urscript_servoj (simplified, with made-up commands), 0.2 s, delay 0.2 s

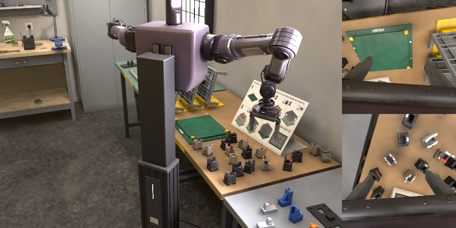R joints 57 121 -100 139 -51 -15 112, 164 -405 187, 0 0 -100, 19 98 0, 110. L joints 91 58 -102 130 -71 -11 107, 376 162 250, 13 -14 -98, 79 61 2, 110. Torso joints 925. Base. Camera -1256 -723 906, 79 45 -41, 49 -87 -2
right: servoj([0.9974, 2.1101, -1.7368, 2.4179, -0.8950, -0.2667, 1.9499])
right: rq_move(0)
left: servoj([1.5883, 1.0154, -1.7754, 2.2659, -1.2368, -0.1908, 1.8671])
left: rq_move(0)
set_torso([0.925])
set_base([0.000, 0.000, 0.0000])

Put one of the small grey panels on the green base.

right: servoj([0.9969, 2.1086, -1.7377, 2.4170, -0.8944, -0.2675, 1.9498])
left: servoj([1.5545, 1.0394, -1.7822, 2.2766, -1.2412, -0.2334, 2.0199])
set_base([0.000, 0.000, -0.0001])
